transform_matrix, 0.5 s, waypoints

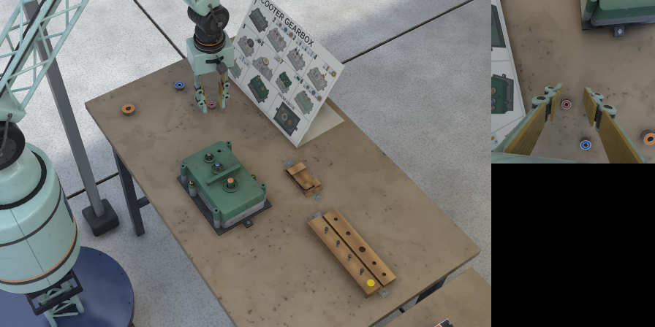R 665 37 80, -1 -1 -100, -97 23 1, 46. Camera 6 -1146 1547, 33 50 -80, 84 -55 0
matrix: -0.227 -0.974 -0.013 0.665 -0.974 0.227 -0.009 0.037 0.012 0.010 -1.000 0.080; gripper: 0.046

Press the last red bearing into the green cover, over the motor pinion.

matrix: 0.000 -1.000 -0.004 0.687 -1.000 0.000 0.003 0.083 -0.003 0.004 -1.000 0.052
